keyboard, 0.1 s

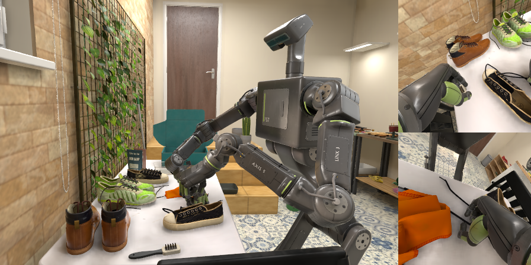R -4 472 1012, 0 100 0, 90 0 -44, 8, tips 17 31 106, 18 63 107, 7 44 74, -10 40 66, -22 39 59. L -18 314 757, -1 97 25, 100 -1 8, 6, tips 15 -32 124, 16 -61 126, 6 -44 75, -10 -40 66, -21 -39 60. Base. Camera 467, 0 13 99, 100 -2 0

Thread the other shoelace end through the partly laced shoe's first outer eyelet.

L> x1
